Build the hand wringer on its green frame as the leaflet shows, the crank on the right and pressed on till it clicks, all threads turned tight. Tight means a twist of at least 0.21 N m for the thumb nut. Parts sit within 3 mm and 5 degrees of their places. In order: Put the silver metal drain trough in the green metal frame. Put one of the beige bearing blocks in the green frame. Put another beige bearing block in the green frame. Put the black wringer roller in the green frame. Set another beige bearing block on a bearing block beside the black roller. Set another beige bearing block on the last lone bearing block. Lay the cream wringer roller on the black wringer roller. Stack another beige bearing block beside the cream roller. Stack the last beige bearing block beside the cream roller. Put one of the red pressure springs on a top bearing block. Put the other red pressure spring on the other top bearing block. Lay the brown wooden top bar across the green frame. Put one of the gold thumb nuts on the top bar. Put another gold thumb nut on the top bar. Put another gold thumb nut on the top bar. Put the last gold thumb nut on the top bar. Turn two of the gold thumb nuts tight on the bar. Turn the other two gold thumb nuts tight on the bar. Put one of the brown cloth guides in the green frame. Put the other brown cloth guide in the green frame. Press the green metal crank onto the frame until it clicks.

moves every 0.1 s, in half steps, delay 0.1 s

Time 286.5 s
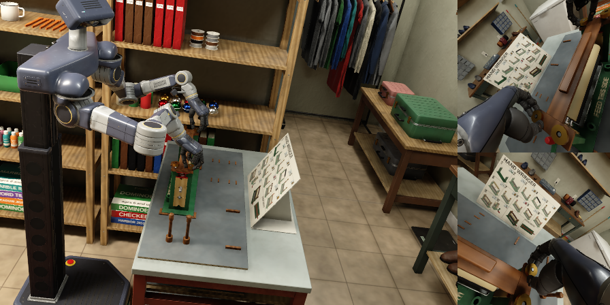C527 R489715640500600500597500478018t509530624i524561625m507563626r490541558l479540553e459654567 L490715728500600501427500568017t521469624i524434625m505440624r491460558l479460553e404695760

R496498498500544500500t512526490m498485493l500501499 L495498493500544500500t496467485i497520492m500510495
R497498496500540500500t514525491i498492497r500501499l500501499 L494498490500540500500t494468486r499499499
R496498498500530500500t515525492i498493498 L494498490500530500500t492469486i497520493l500499499
R496498498t516526490i498492497r499501499 L493498492499514502500r499499499
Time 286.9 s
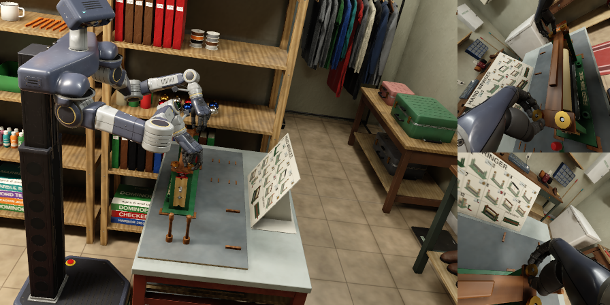C527 R490715640500600500587500451018t508530624i524561624m506563626r490542557l478541551e462655575 L490715728501600501449500586015t523468624i523435625m504441623r490459557l479459551e409692761

Rr499501499
Lt490470486m502508496r500498499
Rt517527490i498491497r500501499
L497498496500500500500t488470486i497519493
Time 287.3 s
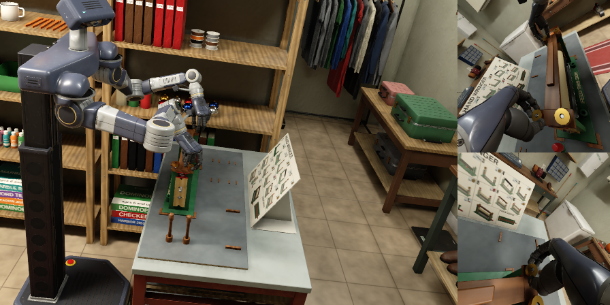C527 R490715640500600500587500450018t508530623i523562624m506563626r490542556l478542551e462655575 L490715728501600500450500586015t523468623i524435625m504441623r490457556l478458551e409692761

Rt518527490i498490497m499484493
L496498496
Lt488470486
Rt518527489i498489496 L499498497500500500500
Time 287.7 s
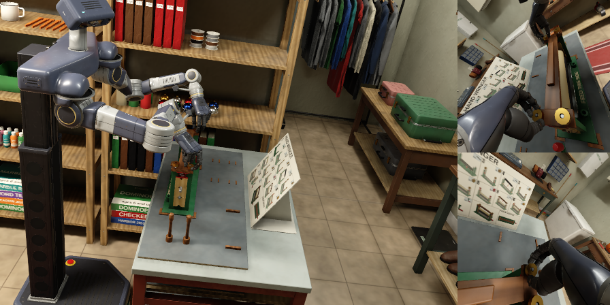C527 R489715640500600500587500451018t510530624i524562625m505563626r490543556l478542551e462655575 L490715728501600500449500586016t521468624i524434625m505440624r490457556l478458551e409692761

hold
hold
Lt488470486
L498498499500500500500
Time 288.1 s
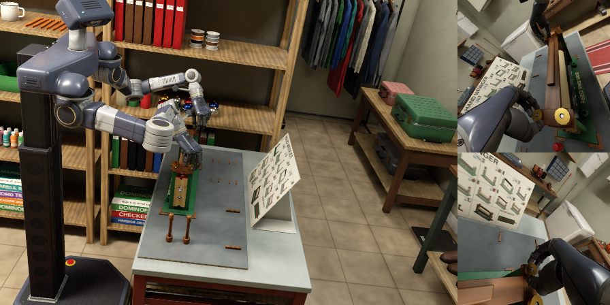C527 R489715639500600500587500451018t511530624i524563625m505563626r490543556l478542551e462655575 L490715728501600500449500586016t519469624i524434625m505440624r490457556l478458551e409692761

hold
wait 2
Rt514522493i498490497m500488495 Lt493475490i497516495m501508497
Rt505509498i499496499m500496498 Lt496491497i499506498m501503499
Rt500499500i500501500m500501500 Lt500501500i500499500m500499500
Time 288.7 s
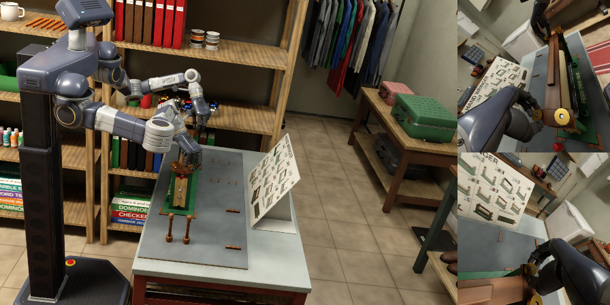C527 R489715639500600500587500450018t512529624i524563625m505562625r490543556l478542551e462655575 L490714728502600500448501585017t519469624i525434625m505440624r490457556l478458551e409692761

Rt500498500i500502500m500503500 Lt500502500i500498500m500498500
Rt501497500i500503500m500503500 Lt499503500i500497500m500496500
Rt501497500i500504500m500504500 Lt499503500i500496500m500495500
Rt503494500i500506500m501507500r500499502l500499503 Lt497507500i499494500m500492501r500501502l500501501
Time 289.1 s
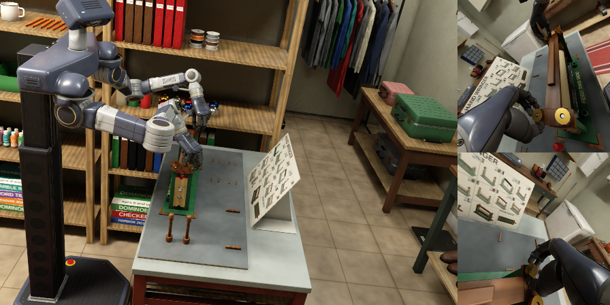C527 R490715640500600500587500450027t511525624i524567625m505567626r490543556l478542551e462655576 L491715728501600500449501586026t519473624i525429626m505435624r490457556l478458551e409692761

Rt503496500i500504500m501505500r500498506 Lt497505500i499497500m501494501r500502506l501502505
Rr500499505l501498506 Li499500500m501496501r500502504l500501504
Ri500501500r500499503 Li500502500r500501507l500501503
R497496496t501497500i500504500m501503499r500498503l500500503 L497496496t499504500i500499500m501496500r500501505l501502503
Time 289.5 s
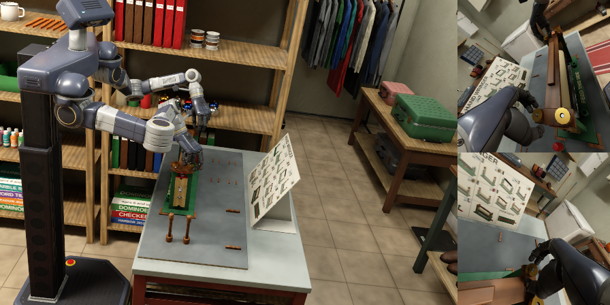C527 R489715640500600500587500450034t514522624i524570625m505571626r490541561l479539557e462655576 L490714728501600500449500586033t516477624i524428626m506430625r490459561l478460555e409692761

R497480496r500498503l500500502 L496482494501504503500l501502503
R499462497m501503500r500499503 L494466490501506503500r500500502
R496464498500492500500 L491466491500508500500r500500501l500500501
R495476497500482500500r500501501l501500501 L487476494500512500500l500499501
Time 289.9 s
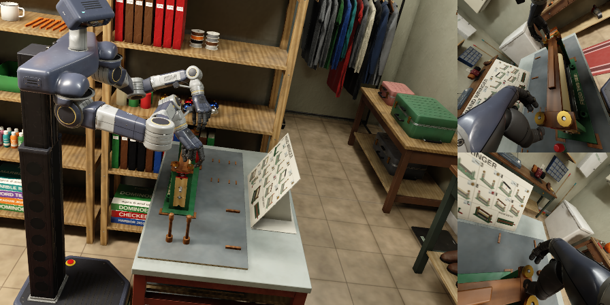C527 R489709640500600500588500452040t515519624i524574625m507575625r490539564l478539559e462653575 L490709727500600501452500588040t515481624i524426626m506426625r490460566l479462558e411689762

R490488497500472500500r500501501 L482488495500522500500
R489492499500460500500r500501501e487488464 L479496498500532500500l500499501
R487492498500450500500e481484453 L474498498500542500500
R486492497500444500500e476488445 L468498497500548500500
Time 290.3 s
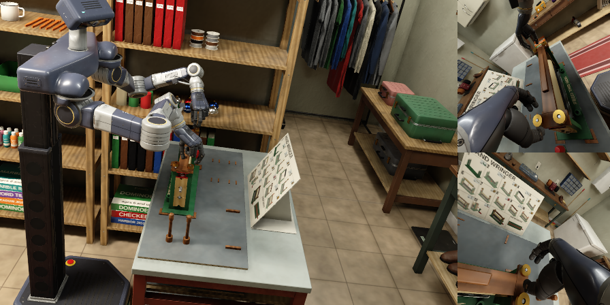C527 R487707640500600499599500485041t515519624i524574625m507575625r490540566l479539559e459650567 L484708727501600500479500598040t515481624i524426626m506426625r490460566l479461559e413687763

R486494497502442501500e471494441 L465498498500550500500e513478506
R486492497503442499500e467496441 L465498498502550501500e511462514
R484492496501442498500e465498444 L470498498501544503500e509458518
R485492499500442500500e465500449 L474498498499536502500e508462515
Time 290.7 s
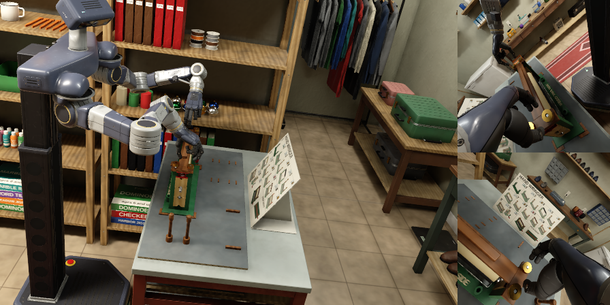C527 R485706640501600500597500525041t515519624i524574625m507575625r490540566l479539559e452648554 L478708727500600501511499599040t515481624i524426626m506426625r490460566l479461559e414681766

R485494499502442501500e467502454 L481500497500528500500e506470510
R486492497502442501500 L487500498500518500500e506478505
R486492497500442500500 L492498498500508500500
R486492497500442500500 L496498500500502500500
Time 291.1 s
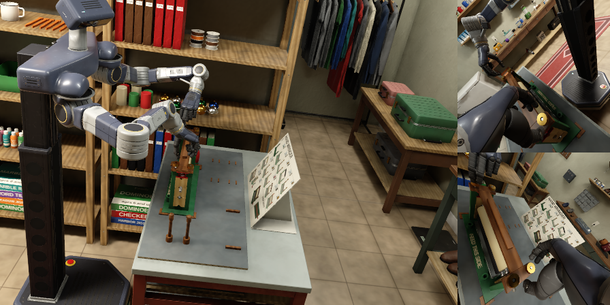C527 R482704640500600500577500564041t515519624i524574625m507575625r490540566l479539559e445648545 L476708726500600500526499596040t515481624i524426626m506426625r490460566l479461559e415676767

R485494499500442500500
R485494499500442500500
R485492499500440500500
R486494497500440500500
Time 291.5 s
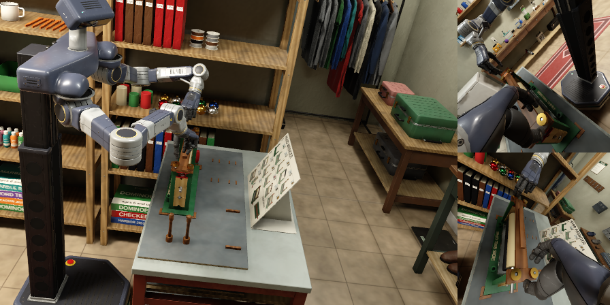C527 R479702640500600500536500593041t515519624i524574625m507575625r490540566l479539559e442653542 L476708727500600500526500596040t515481624i524426626m506426625r490460566l479461559e415676767

R485494499500440500500e510528512
R485492499500442500500e514522516
R487492500500446500500e517522520
R487496500501450498500e518518522
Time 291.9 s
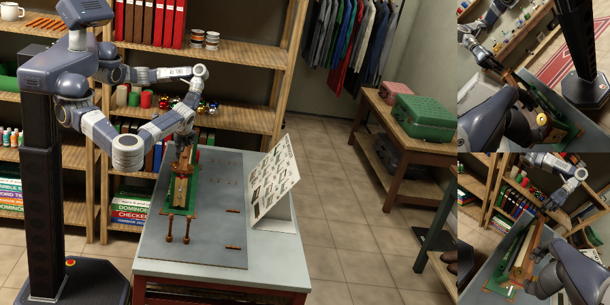C527 R476701640500600500493500600041t515519624i524574625m507575625r490540566l479539559e445658545 L476708727500600500526500596040t515481624i524426626m506426625r490460566l479461559e415676767

R489508499500460500500e515514519
R492520498500472500500
R495530497500484500500
R496534498
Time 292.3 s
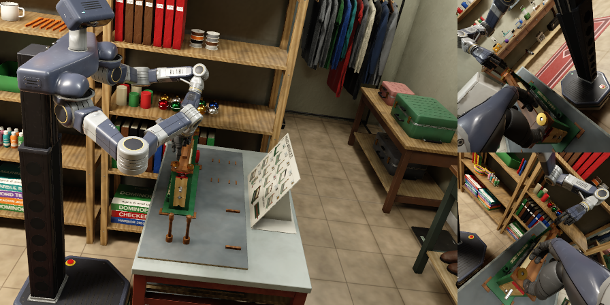C527 R475706640500600500475499597041t515519624i524574625m507575625r490540566l479539559e447662548 L476708727500600500526500596040t515481624i524426626m506426625r490460566l479461559e415676767

R496522498500498500500
hold
R498500499
R498500499
hold
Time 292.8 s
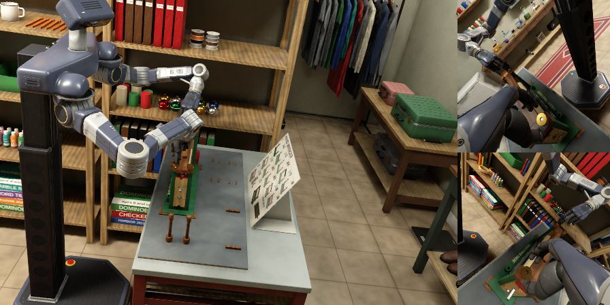C527 R475708640500600500474500597041t515519624i524574625m507575625r490540566l479539559e447664549 L476708727500600500526500596040t515481624i524426626m506426625r490460566l479461559e415676767

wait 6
R499512497 L496512500e498490504
R499524497 L496524500e495486506
R499526497498500499500 L497526501e496496503
R497522501 L496522498e501504498
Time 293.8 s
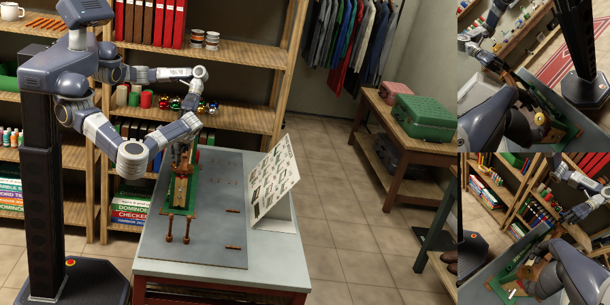C527 R475712639500600500474500597041t515519624i524574625m507575625r490540566l479539559e446666549 L475712727500600500526500596040t515481624i524426626m506426625r490460566l479461559e413675768

R485514512 L503512481
R473504522 L506504465
R473500522 L505500462
R478498522 L500498469t500497500
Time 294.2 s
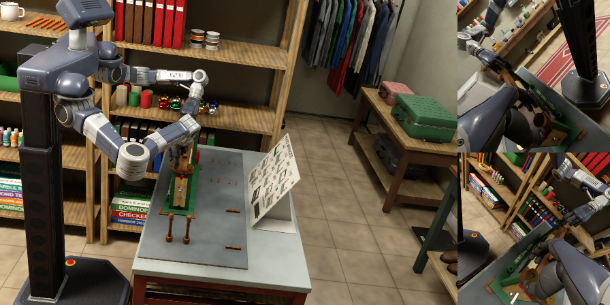C527 R472714643500600499474501597045t514514624i524574625m507575625r490540566l479539559e447667550 L477714723500600500526499597044t515485624i524426626m506426625r490460566l479461559e416676767

R487498525t501508500 L491498473t501494500
R497498528t500510500 L482498478t502491500
R508498524t497512500e515496519 L474498485t505490500
R517498520t494511499e515494519 L470500494t508490500
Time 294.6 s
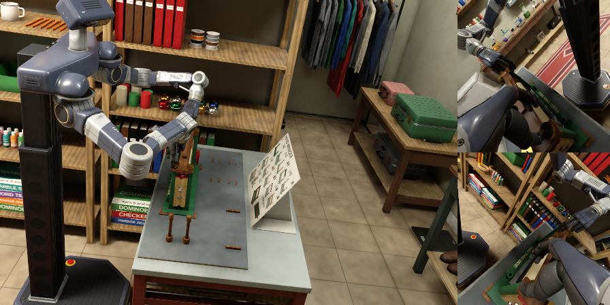C527 R470714647500600499475501597045t521515625i524574625m507575625r490540566l479539559e450666553 L476714717501600500527499596043t508484624i524426626m506426625r490460566l479461559e415678767

R526498511t490510499e511498514 L470500507t510493500
R532500503t488507499 L477502520t510499501
R528502489t487499499 L487502525t507503501
R520502479t491494500 L496502525t503506501e490492506
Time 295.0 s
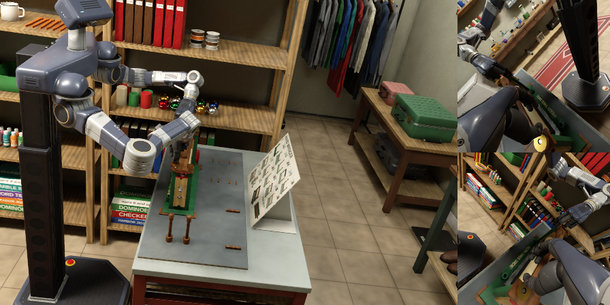C527 R474714649500600499475501597029t516530623i524574625m507575625r490540566l479539559e451666556 L470714719500600500527500596032t518473624i524426626m506426625r490460566l479461559e410679768

R510500471t494491501 L503498521t500507501
R499500470t498490501 L511498519t497509501
R488500476t501491501 L517498511t495508501
R478500482t504492501 L521498504t494506500
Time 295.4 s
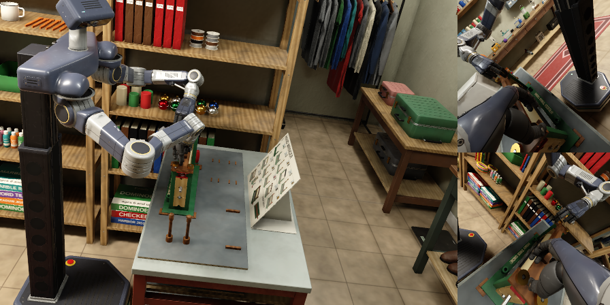C527 R476715644500600500474500597037t507522623i524574625m507575625r490540566l479539559e449667552 L472714724500600500526500597038t521480625i524426626m506426625r490460566l479461559e411677768

R473498491t506495501 L521498493t493503500
R473498500t508498501 L520498483t493501499
R475500510t509502501e501496498 L512498477t495498499
R479500516t509506501e506494505 L502498474t496495499
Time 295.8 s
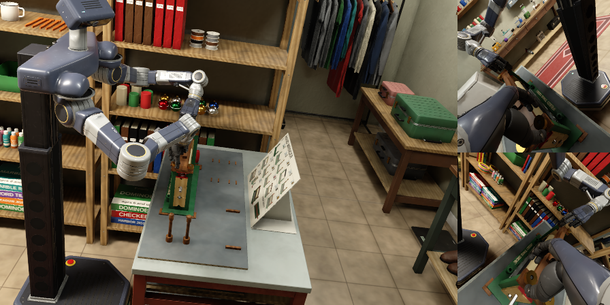C527 R471715643500600499474501597049t512511624i524574625m507575625r490540566l479539559e447667550 L477715721500600500526500597045t513487624i524426626m506426625r490460566l479461559e416677767

R486498524t507509500 L490498475t499494500
R497498528t504511500 L481498479t501493500
R508498524t500511499 L475498487t504492500
R517498520t496511499 L473500495t505495500
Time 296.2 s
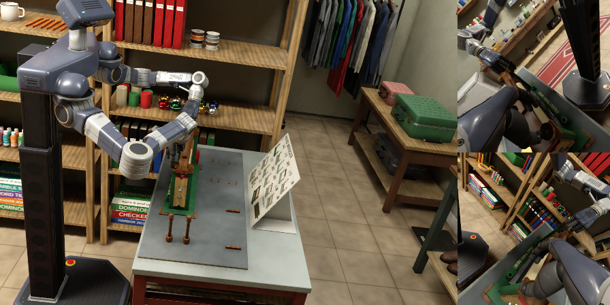C527 R470715647500600499474501597045t523515625i524574625m507575625r490540566l479539559e450666553 L475714717501600500527499596041t509482624i524426626m506426625r490460566l479461559e415678767

R526498511t493508499 L472502506t509496500e483500507
R530500499501500498500t491503499 L476502517t511499501
R528500489t489497500 L484500523t510504501
R523502480t488491501 L493502528t507508502
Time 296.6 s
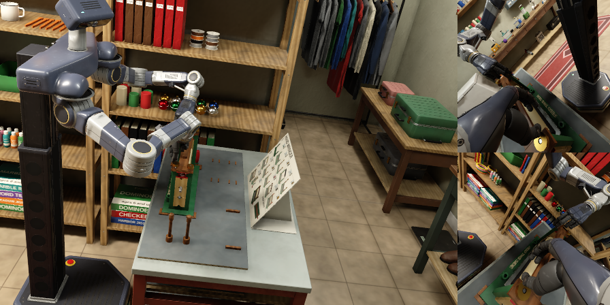C527 R474714649500600500475500597028t521532622i524574625m507575625r490540566l479539559e451667556 L470714718501600500527500596031t515472623i524426626m506426625r490460566l479461559e410678768

R513502473t490487502e491498487 L505502525t503509501
R502502470t494484502e488496480 L512500520t499507501
R488502470t499484502 L518498509t496504500
R478502478t502488501 L521498499t495502500
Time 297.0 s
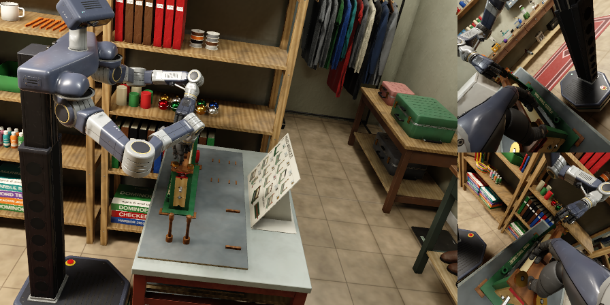C527 R476715644500600500474500597041t507519624i524574625m507575625r490540566l479539559e449666552 L473715724500600500526500597041t520482625i524426626m506426625r490460566l479461559e411677768

R472500488t505493501 L520496492t495500500
R473498500t505498501 L519498485t494498500
R479498512t505502500 L512498477t493496499
R485500517t504505500 L505498473t494493499
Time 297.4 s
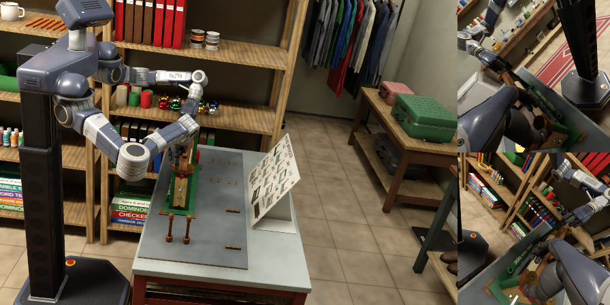C527 R471715643500600500475500597049t512510625i524574625m507575625r490540566l479539559e447667550 L476715722500600500526500597046t517487625i524426626m506426625r490460566l479461559e416677767

R489500521t504509500 L494498472500502500500t497491499
R496498525t502513500 L481498475t500490499e497500501
R508498524t499515499 L474500485t503492500e489500504
R519498521t496516499 L472500497t505494500
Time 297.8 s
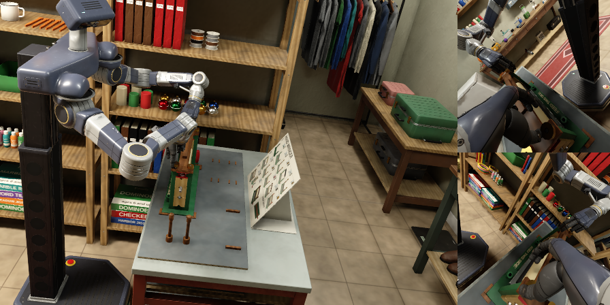C527 R470715647500600499475500597048t521512625i524574625m507575625r490540566l479539559e450667553 L475714717500600501527499596039t509480624i524426626m506426625r490460566l479461559e415677767

R525500513t492512498 L472502506t507497500
R532500503t489508499e508496511 L477502515t508501501
R530500490t488500500 L486502524t508505501
R522502479t490494501 L494502526t506508502
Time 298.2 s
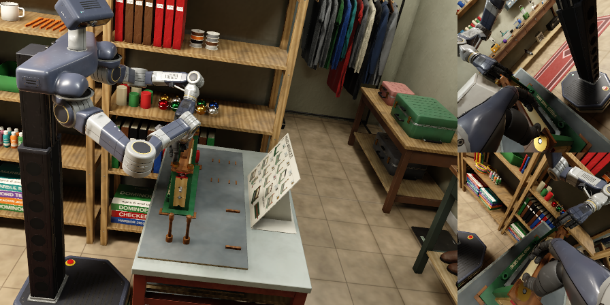C527 R474714649500600500475500597029t518531622i524574625m507575625r490540566l479539559e451666556 L470714718500600500527500596030t514471623i524426626m506426625r490460566l479461559e411678768

R509502473t493491501 L504502524t503511502
R499502470t497488502 L512502521t499512502
R489502472t501487502 L518500513t496512501
R479500478t504487502 L523498503t494509500
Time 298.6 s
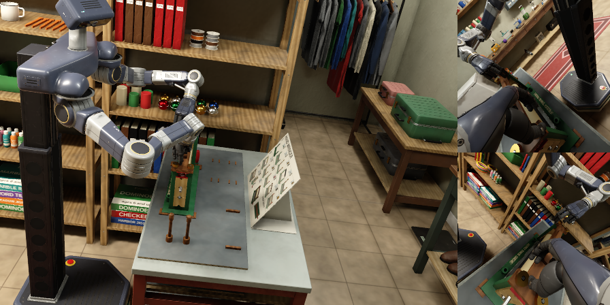C527 R476715645500600500475500597034t507525623i524574625m507575625r490540566l479539559e449667552 L472715724500600500527500596039t521480625i524426626m506426625r490460566l479461559e411677768

R473500487t507491501 L520498492t495504500
R470500496t509496501 L515498483t496500500
R473498509t509501501e501494498 L508498479t498496500
R480498517t506503500 L501498476t499493499e513496497
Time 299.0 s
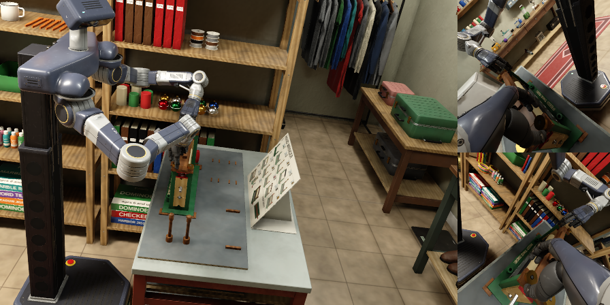C527 R471715643500600500475500597048t513512625i524574625m507575625r490540566l479539559e447667550 L477715722500600500527500596047t515488625i524426626m506426625r490460566l479461559e416677767

R490500524t504506500 L492500476t500492499e504498500
R501500525t501507500 L484500479t502490499
R510498521t498509499 L475498483t504488499
R519498516t495510499 L471498492t507489500
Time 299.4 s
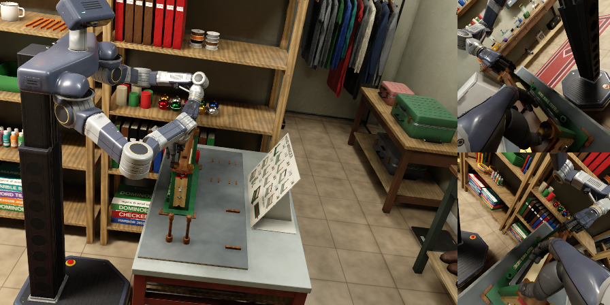C527 R470715648499600499475500597045t524515625i524574625m507575625r490540566l479539559e450666553 L475715717501600500527499596042t507483624i524426626m506426625r490460566l479461559e415677767

R525498508t492508499 L469500504t510491500
R530500499t490504500 L473502518t511497501
R529502488t488498500 L484502523t509502501
R524502479t487493501 L494502526t506506501
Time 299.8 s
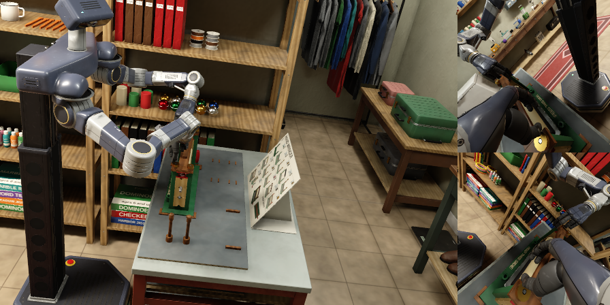C527 R474715650500600500475500597030t521529623i524574625m507575625r490540566l479539559e451667556 L470714719500600500527499596031t517472623i524426626m506426625r490460566l479461559e411678768

R515504470t489489501 L504500522t501506501
R502504465t493487502e486498479 L512500517t498508501
R487502469t499487501 L516498508t496505500
R479498480t502492501 L520498501t494505500
